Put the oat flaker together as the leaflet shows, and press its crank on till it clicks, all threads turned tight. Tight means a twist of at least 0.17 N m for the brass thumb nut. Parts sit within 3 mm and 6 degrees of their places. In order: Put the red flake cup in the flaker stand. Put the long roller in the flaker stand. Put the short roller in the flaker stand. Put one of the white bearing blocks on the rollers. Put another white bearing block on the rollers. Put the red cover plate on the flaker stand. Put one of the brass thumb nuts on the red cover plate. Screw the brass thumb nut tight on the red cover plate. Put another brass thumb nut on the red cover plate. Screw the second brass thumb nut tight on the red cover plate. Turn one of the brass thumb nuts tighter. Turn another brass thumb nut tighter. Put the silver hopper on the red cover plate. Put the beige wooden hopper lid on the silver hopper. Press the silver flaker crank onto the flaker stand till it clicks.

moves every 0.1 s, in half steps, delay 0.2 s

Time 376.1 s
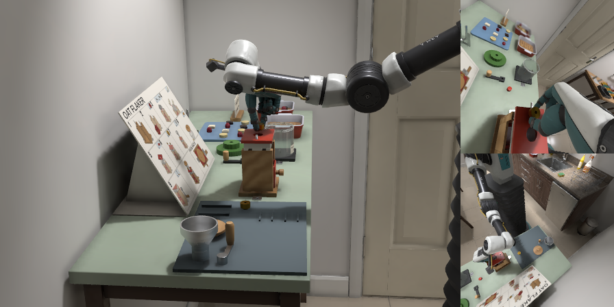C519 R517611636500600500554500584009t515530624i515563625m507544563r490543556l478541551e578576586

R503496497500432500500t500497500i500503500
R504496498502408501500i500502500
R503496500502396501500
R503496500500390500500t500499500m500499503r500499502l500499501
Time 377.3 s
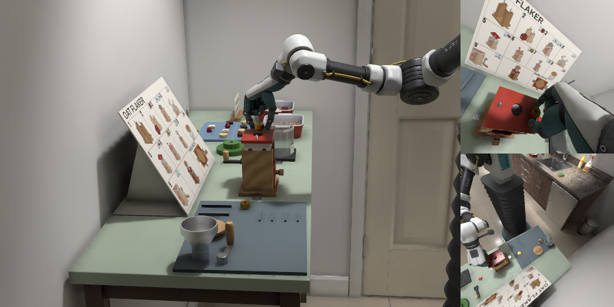C519 R518611636501600501403501525015t515525624i515568625m506543573r490541562l479539558e620578625

R500496500499416502500r500500502l500500501
R500496503497416500500r500500502
R500496503497414500500t500505500i500496500
R498496499499412502500
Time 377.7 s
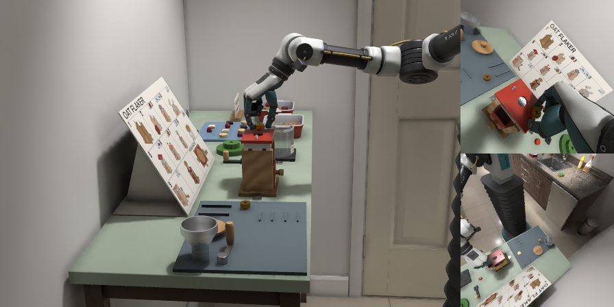C519 R518611636500600501405501467015t515525624i515568625m506543574r490541565l479539560e618571629

R500496497500414500500t500505500i500501500
R501496493500440500500t500504500i500501500
R502494494500476500500t500504500
R504496498502526501500t500503499i500496499
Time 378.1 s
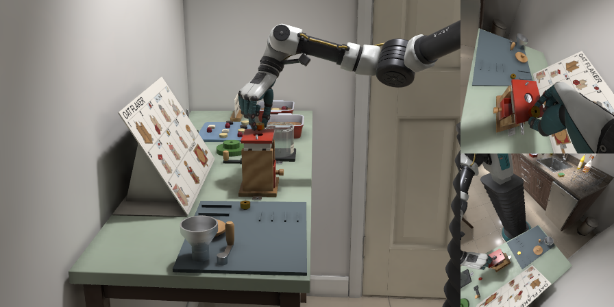C519 R517611636500600500433500426011t515530624i515568625m506543574r490541565l478539560e605570623

R506496500503566500500t500510497i501489498m500500498r500500498l500500498
R507496498501586498500t501516495i502484496m500500497r500500497l501500497
R504496495500586500500t502516495i502484495m500500497r500500497
R501496496500584503500t503516495i502483495m500500497r500500497l501501497
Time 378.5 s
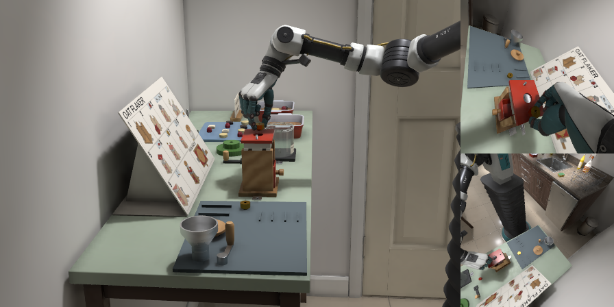C519 R517611636501600500414501449008t514532624i515565625m506543572r490541564l479539558e612571627

R501496496500584503500m500500497r500500497
R501496496502586501500t504516495m500500497l500500498
R500496497500588500500m500500497r500501497l500500498
R500496497500598500500
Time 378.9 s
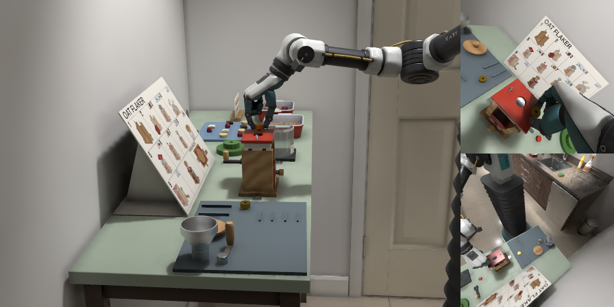C519 R517611636500600500400500496007t514532624i515565625m506543569r490541560l479540555e621572630

R500496497502608501500m500500497r500501497l500501498
R500496497503614500500
R500496497501614498500m500500497r499501498l500501498
R500496497501614498500
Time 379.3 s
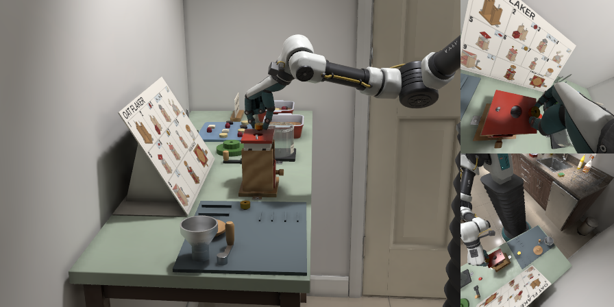C519 R517611636499600499419500559007t515532624i515564625m506543566r490542557l479540553e617584620

R500496497501614498500
R500496497503612497500m500502499r500501499l500501499
R500494497503612497500
R500494497501606498500
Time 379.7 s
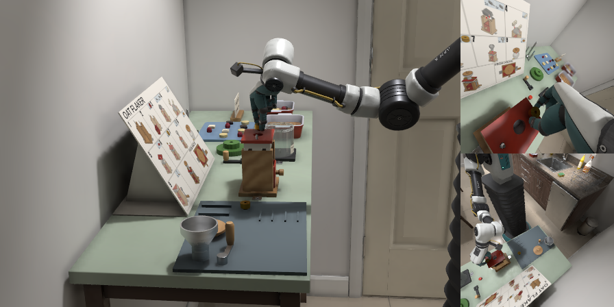C519 R517611636499600499482501598008t515531624i515564625m506543563r490542556l478541551e599591598

R501494498501598498500t502514496i502488496
R501494498501566498500t502505499i501495499
R501494498501526498500t501499500i500501500
R504496498500474500500t501497500i500503500m500499500
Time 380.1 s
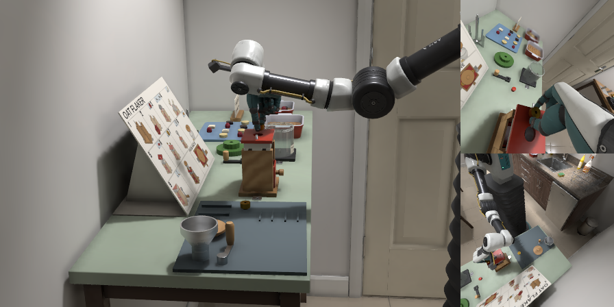C519 R517611636500600500548500588009t513531624i515564625m507545563r490543555l478542551e581580587

R504496498500434500500t501496500i500503500
R504496498500410500500
R504494498500398500500t501497500m500500502r500499502l500499501
R503494497500392500500m500499506r500497503l501498505
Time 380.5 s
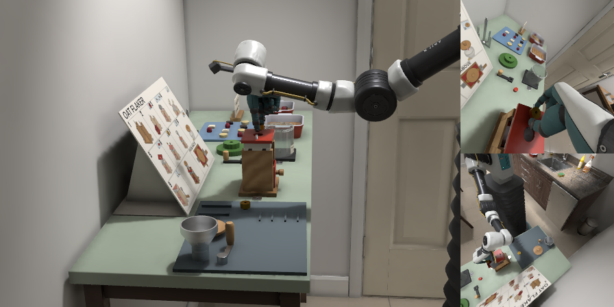C519 R517611636500600500528500596014t514527624i515567625m507544563r490543555l478542551e583582588

R503496497500388500500m500500507r500500505l500499503
R501496498500388500500m500500504r500499504l501499505
R501496498500388500500m500500502r500499506l500500503
R501494498499388502500m500500502r500499505l500500503
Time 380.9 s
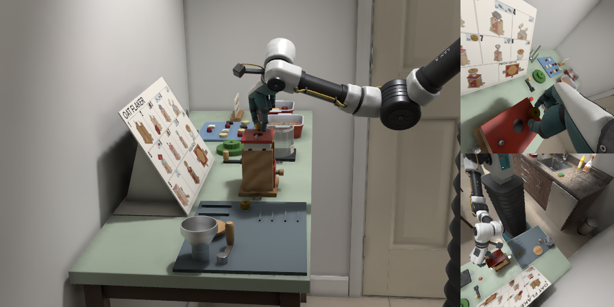C519 R517611636501600500457500590016t515525624i515568625m507544569r490541560l478541554e601591600

R503494497499388502500r500500504l500500502
R503494497499394502500m500500502
R500494497497404500500m500500502
R498494499497412500500m500500502
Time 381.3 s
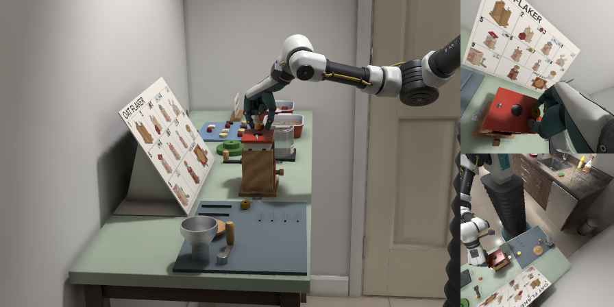C519 R518611636501600501406500535016t515525624i515568625m507544571r490540565l478540558e618583621

R499496502497414500500m500500502l501499501
R500496503499416502500
R500496500499414502500t500505500i500495500
R501496498499412502500
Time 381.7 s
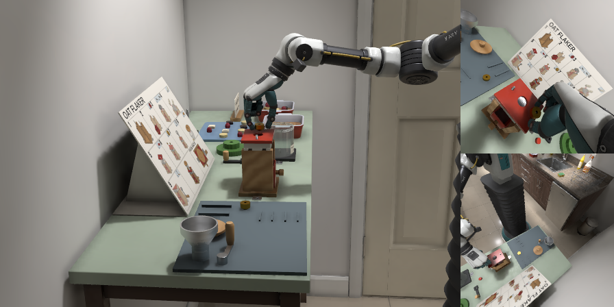C519 R517611636501600501405501469016t515525624i515568625m507543573r490540566l479539559e618571629

R500496497499412502500t500505500i500495500
R501496496500436500500t500504500i500500499
Rt500502500i501495499
R505496497501522498500t501509497i502490497m500500499r500500498l500500499
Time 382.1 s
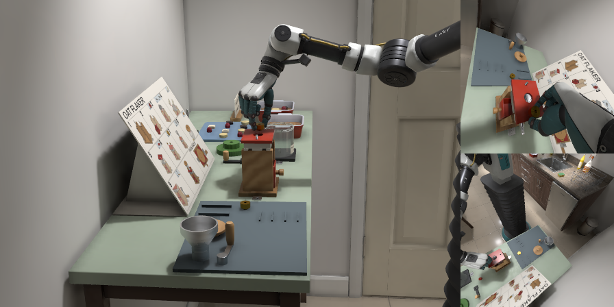C519 R517611636499600499435499424011t515529625i515566626m507543574r490540566l479539559e602570622

R506496500500562500500t501516495i502484496m500500497r500500497l500500497
R507496498500584500500t502518494i502483495r500500497l501500497
R505494497502588501500t504517495m500500497r500500497
R502494494502586501500m500500497r500500497l501501498
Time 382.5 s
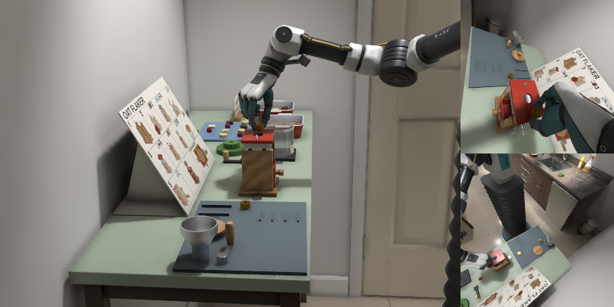C519 R517611636500600500419500441009t513530624i515564625m507544572r490540564l479539557e607571624

R502494494500586503500i503482494m500500497r500500497l500500498
R502494494499586502500m500500497r500500497l500500498
R501494496500588500500m500500497r500501497l500500498
R501494496500598500500
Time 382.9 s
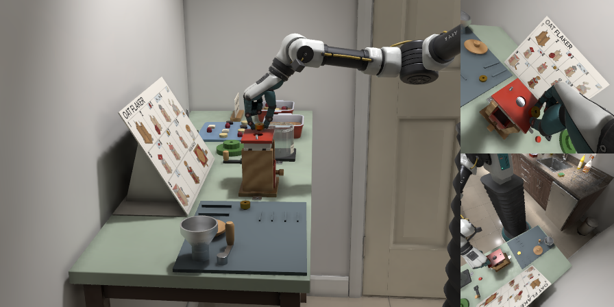C519 R517611636500600500400500494008t513531624i515565625m507544568r490540560l479540555e620572630

R501494496502608501500m500500497r500501498l500501498
R501494496502614501500
R500494494503614500500
R498494496501614498500t504516495i503484495m499501499r499501499l500501499
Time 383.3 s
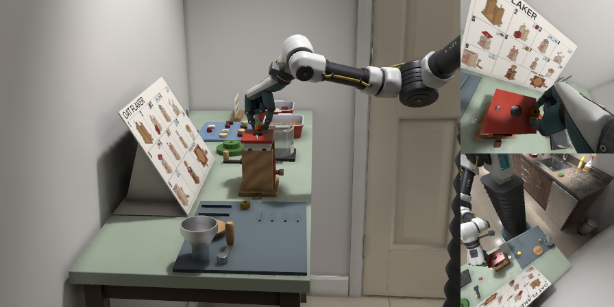C519 R518611636500600499418500557008t514531624i515564625m507544564r490541557l479540552e617583620

R498494496501614498500
R498494496503614500500
R498494496503612500500i502484495r500501499
R497494497503606500500
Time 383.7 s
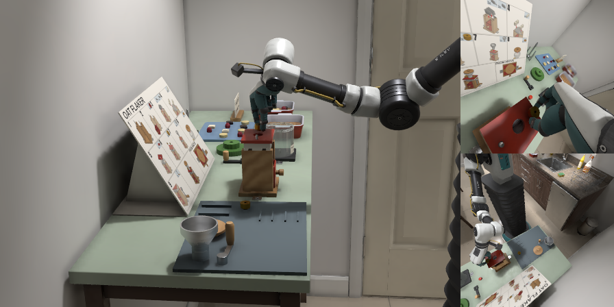C519 R518611636500600499481501598009t514530624i516564625m506545563r490542556l478541551e600591599

R498494499503598500500
R500492497503570500500
hold
hold
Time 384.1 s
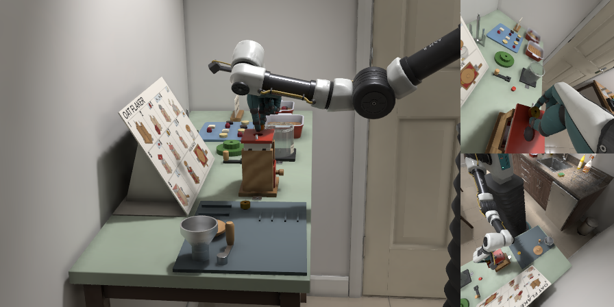C519 R517611636501600500551500586009t514531624i515564625m506545563r490543556l478542551e579578586

hold
Rt503510497i501490497
R501494498502494501500t500502500i500498500
R500494500502466501500t500498500i500502500
